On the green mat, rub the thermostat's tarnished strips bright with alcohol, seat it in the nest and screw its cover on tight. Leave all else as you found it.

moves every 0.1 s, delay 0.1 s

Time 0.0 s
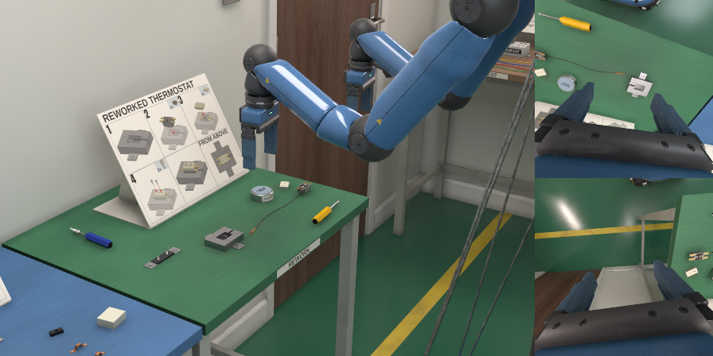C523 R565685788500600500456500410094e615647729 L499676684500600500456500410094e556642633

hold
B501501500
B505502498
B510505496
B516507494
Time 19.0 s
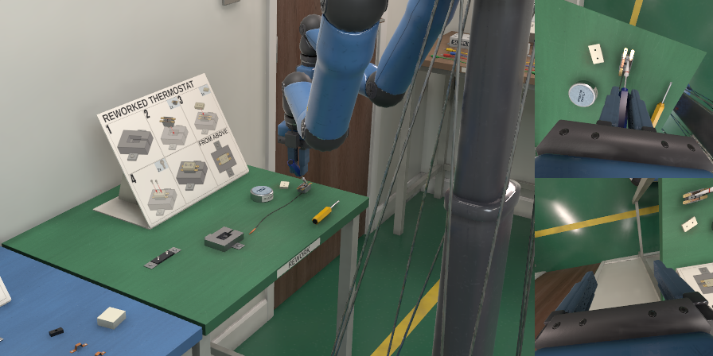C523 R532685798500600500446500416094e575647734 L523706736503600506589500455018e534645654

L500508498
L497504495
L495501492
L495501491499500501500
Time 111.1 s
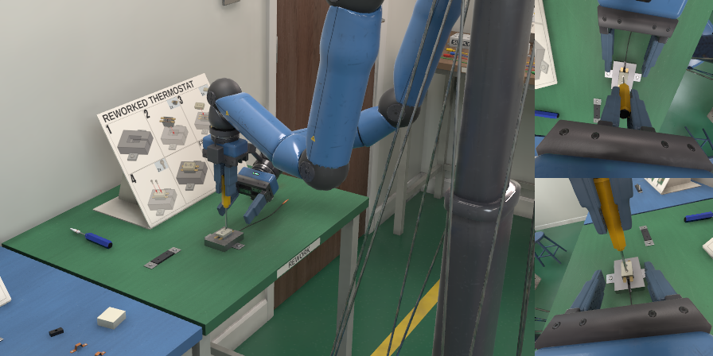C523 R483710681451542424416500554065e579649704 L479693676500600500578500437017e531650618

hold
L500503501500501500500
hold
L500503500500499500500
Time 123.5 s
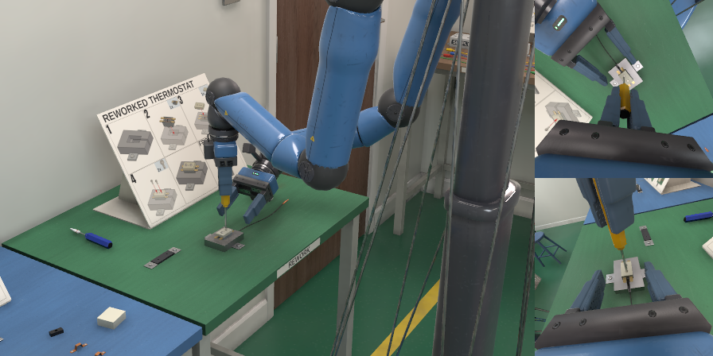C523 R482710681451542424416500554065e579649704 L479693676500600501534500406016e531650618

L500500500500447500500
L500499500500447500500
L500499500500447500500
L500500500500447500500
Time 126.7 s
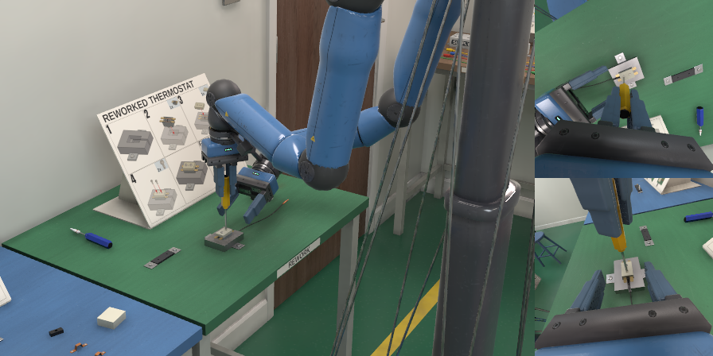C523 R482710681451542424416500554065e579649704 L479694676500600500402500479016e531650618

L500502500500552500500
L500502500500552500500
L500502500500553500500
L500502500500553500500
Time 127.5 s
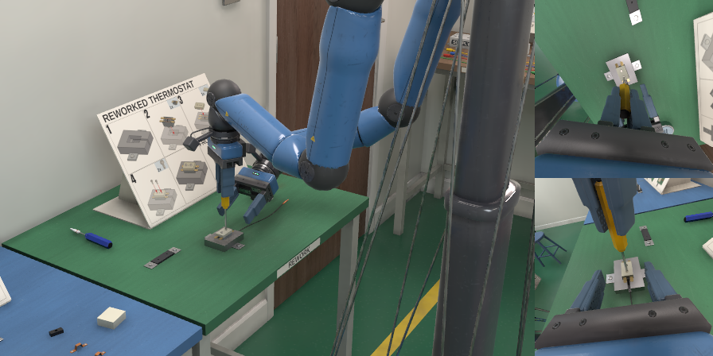C523 R482710681451542424416500554065e579649704 L479693676500600500465500594016e531651618

L500496500500480500500
L500498500500458500500
L501499500500449500500
L501500500500447500500
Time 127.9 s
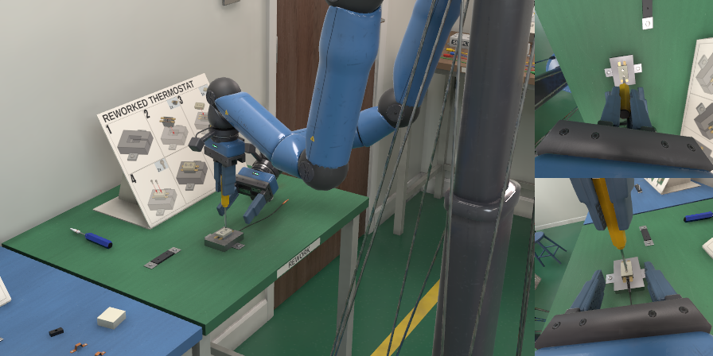C523 R482710681451542424416500554065e579649704 L479693676500600500424500564016e531650618

L500500500500447500500
L500500500500447500500
L500500500500447500500
L501500500500447500500
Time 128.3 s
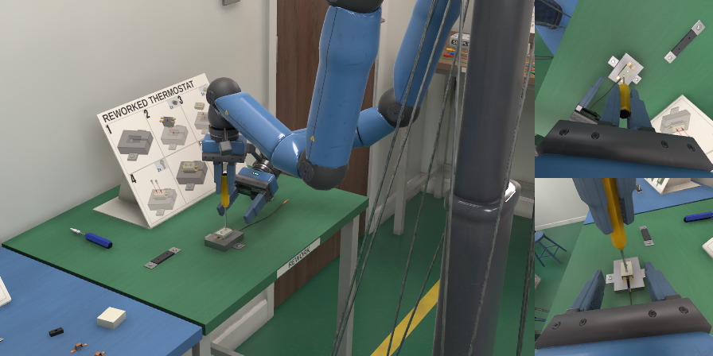C523 R482710681451542424416500554065e579649704 L479693676500600499401500489016e531650618

L501499500500447500500
L500499500500447500500
L500500500501447500500
L500500500501447500500
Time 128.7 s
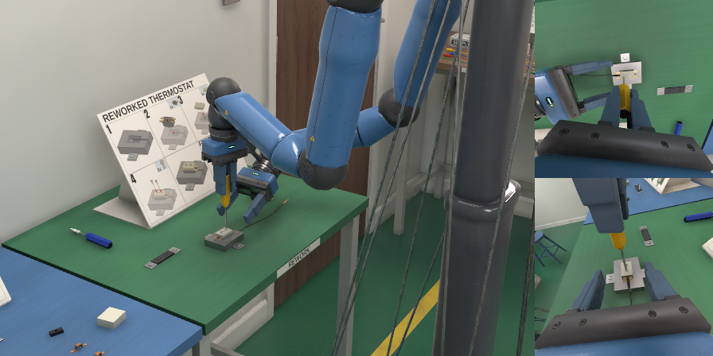C523 R482710681451542424416500554065e579649704 L479693676500600500439500421016e531650618

L500500500500447500500
L500500500500447500500
L501500500500447500500
L501500500500447500500
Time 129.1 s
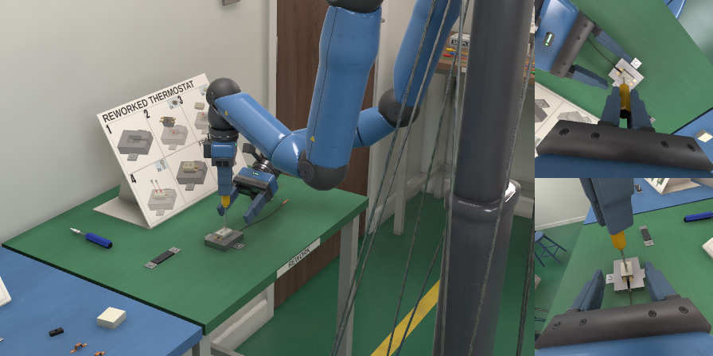C523 R482710681451542424416500554065e579649704 L479693676500600500515500401016e531650618

L500500500500447500500
L500500500500447500500
L500499500500447500500
L500499500500447500500
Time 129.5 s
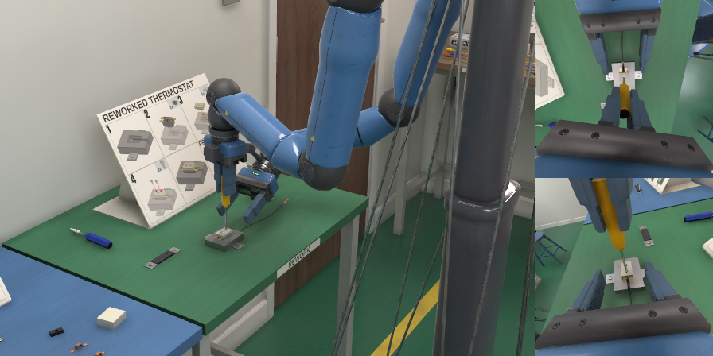C523 R482710681451542424416500554065e579649704 L479693676500600500582500442016e531650618

L500500500500447500500
L500500500500447500500
L500500500500447500500
L500500500500451500500
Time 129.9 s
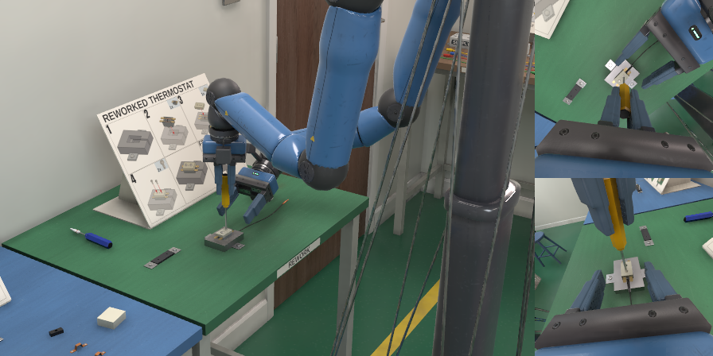C523 R482710681451542424416500554065e579649704 L479693677500600500598500519016e531650618

L500502500500470500500
L500504500
L500503500500507500500
L500502500500515500500
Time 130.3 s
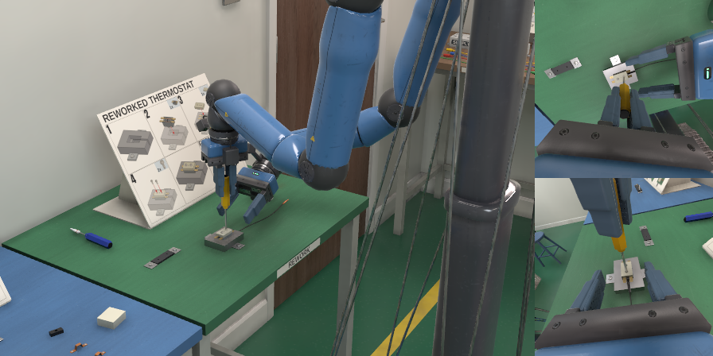C523 R482710681451542424416500554065e579649704 L479694677500600500592500540016e531650618

L500502500500512500500
hold
hold
L500502499500522500500
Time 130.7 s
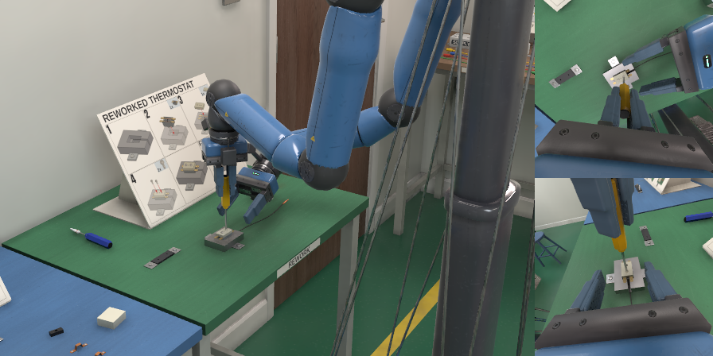C523 R483710681451542424416500554065e579649704 L479694677500600500595500531016e531650618

L500502499500544500500
L500502500500551500500
L500502500500552500500
L500502500500553500500
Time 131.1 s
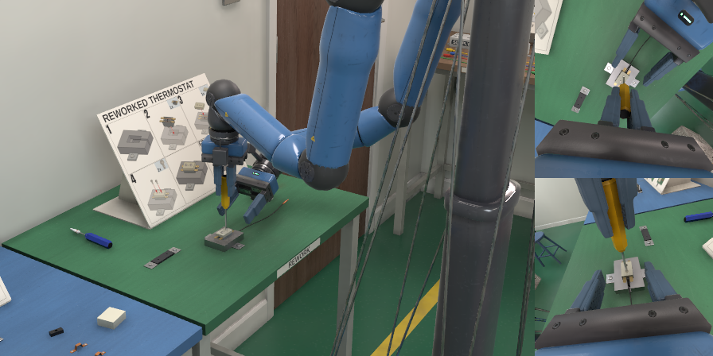C523 R483710681451542424416500554065e579649704 L479694677500600500592500462016e531650618

L500502499500553500500
L500502499500552500500
L500502500500552500500
L500502500500552500500
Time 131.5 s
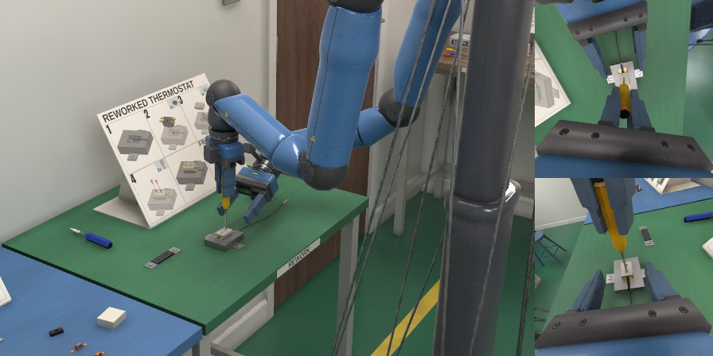C523 R483710681451542424416500554065e579649704 L479694677500600500539500408016e531650618

L500502500500552500500
L500502499500553500500
L500502499500553500500
L500502500500552500500
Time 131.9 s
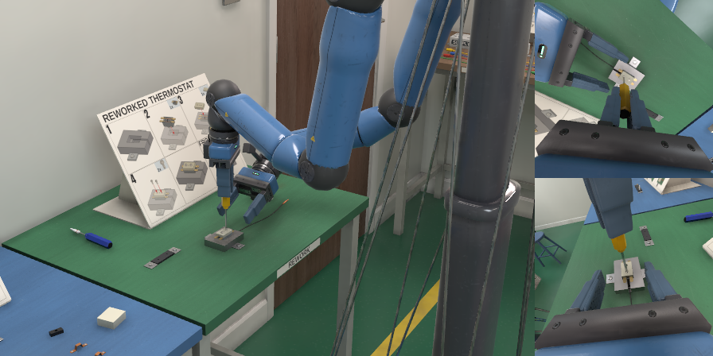C523 R482710681451542424416500554065e579649704 L479694676500600500463500407016e531650618

L500502500500552500500
L500502500500552500500
L500502500500553500500
L500502500500553500500
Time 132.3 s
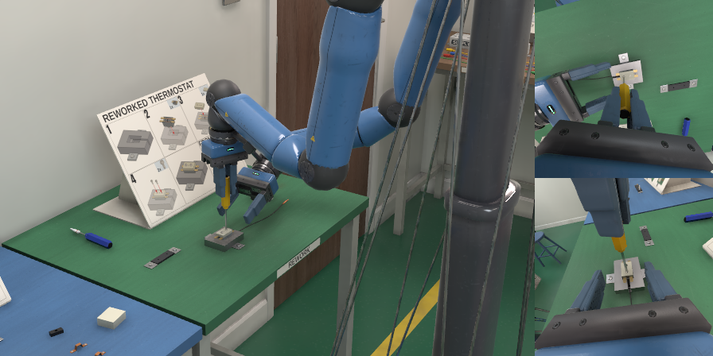C523 R482710681451542424416500554065e579649704 L479694676500600500408500460016e531650618

L500502500500552500500
L500502499500552500500
L500502499500553500500
L500502500500552500500
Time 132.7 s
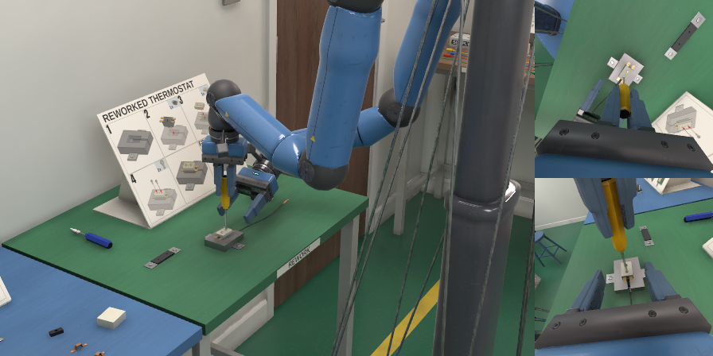C523 R482710681451542424416500554065e579649704 L479694676500600500404500527016e531650618

L500502500500552500500
L500502500500553500500
L500501500500549500500
L500498500500531500500
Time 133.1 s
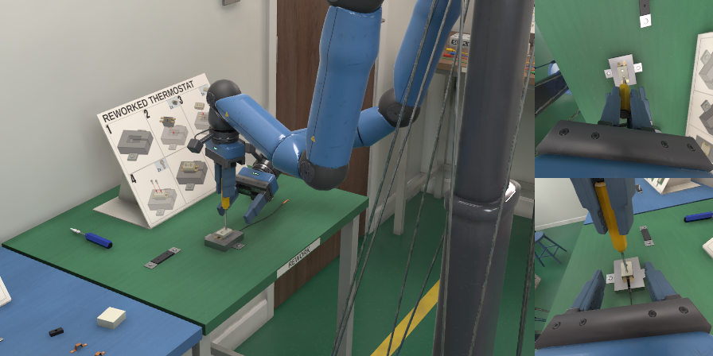C523 R482710681451542424416500554065e579649704 L479694676500600500457500590016e531650618

L500496500500508500500
L500496500500480500500
L500498499500458500500
L500499499500449500500
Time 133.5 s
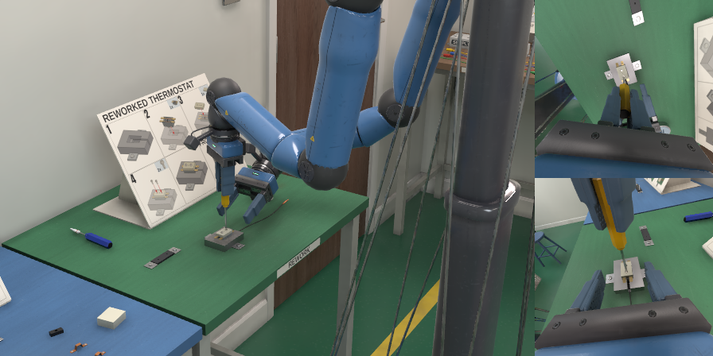C523 R482710681451542424416500554065e579649704 L479693676500600500438500578016e531650618

L501500500500447500500
L501500500500447500500
L500500500500447500500
L500500500500447500500
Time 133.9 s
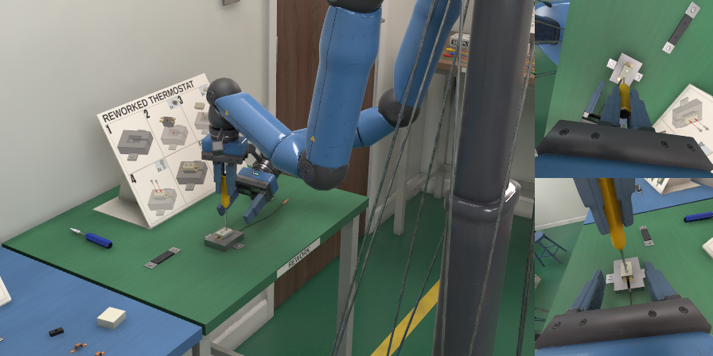C523 R482710681451542424416500554065e579649704 L479693676500600500400500509016e531650618

L500500500500447500500
L500499500500447500500
L500499500500447500500
L501500500500447500500
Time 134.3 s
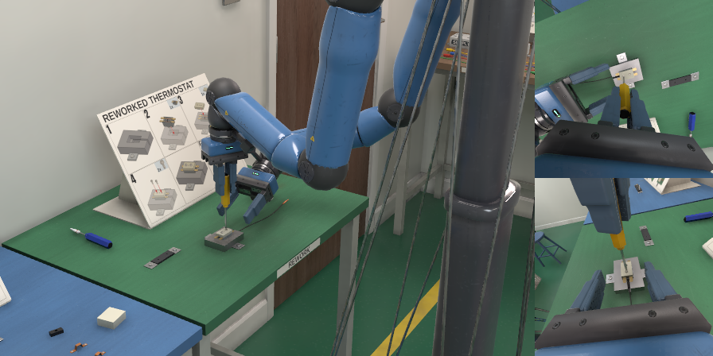C523 R482710681451542424416500554065e579649704 L479693676500600500424500435016e531650618

L501500500500447500500
L500500500500447500500
L500500500500447500500
L500500500500447500500
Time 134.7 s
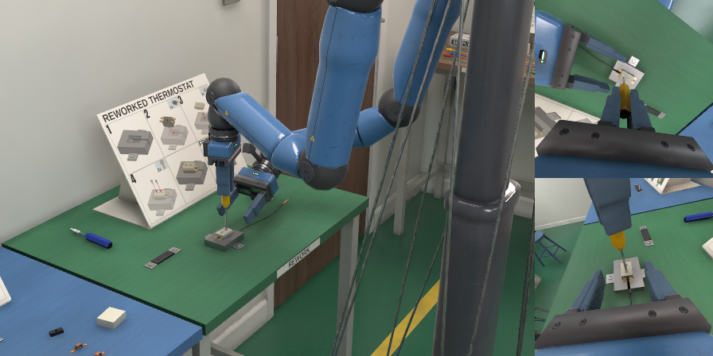C523 R482710681451542424416500554065e579649704 L479693676500600500495500400016e531650618

L500500500500448500500
L500500500500447500500
L500499500500447500500
L500499500500447501500
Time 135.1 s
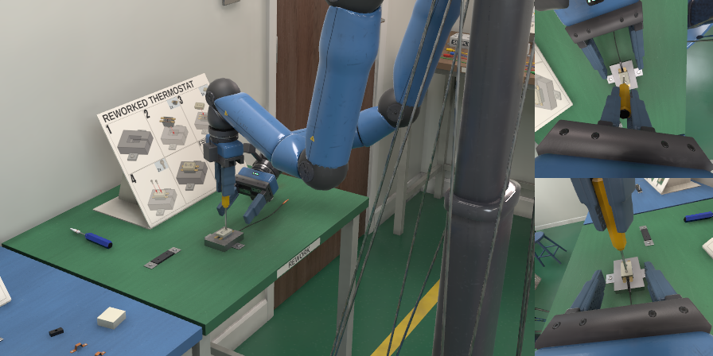C523 R482710681451542424416500554065e579649704 L479693676501600500568499427016e531650618

L500500500500447501500
L500500500500447500500
L500500500500447500500
L500500500500447500500
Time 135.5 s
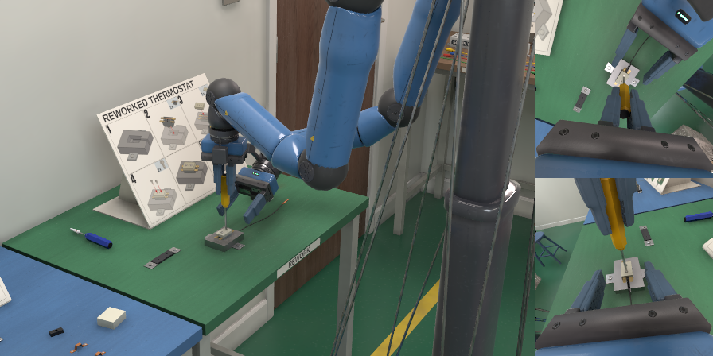C523 R482710681451542424416500554065e579649704 L479693677500600500600500499016e531650618

L501500500500451500500
L500502500500470500500
L500504500
L500503500500507500500
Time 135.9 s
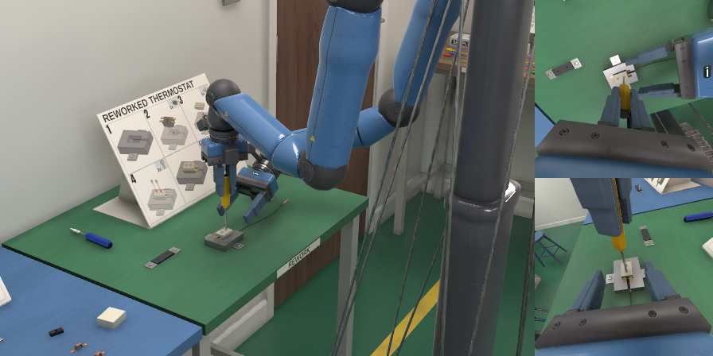C523 R482710681451542424416500554065e579649704 L479694677500600500590500544016e531650618

L500502500500515500500
L500502500500512500500
hold
hold
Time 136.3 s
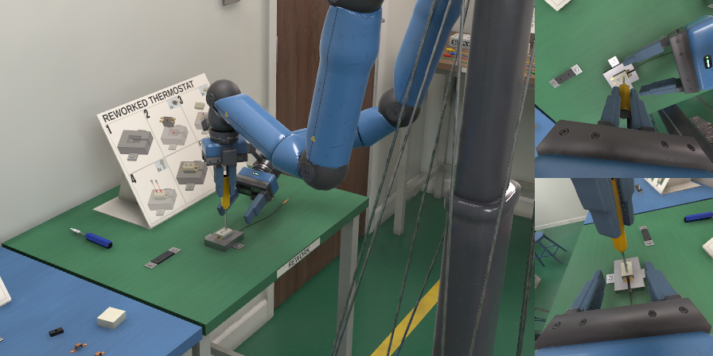C523 R483710681451542424416500554065e579649704 L479694677500600500595500531016e531650618

L500502500500523500500
L500502500500545500500
L500502499500553500500
L500502499500554500500
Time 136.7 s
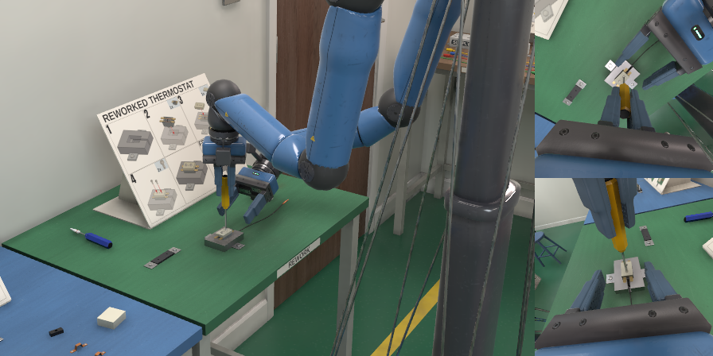C523 R483710681451542424416500554065e579649704 L479694677500600500598500479016e531650618

L500502500500554500500
L500502500500554500500
L500502500500554500500
L500502500500554500500
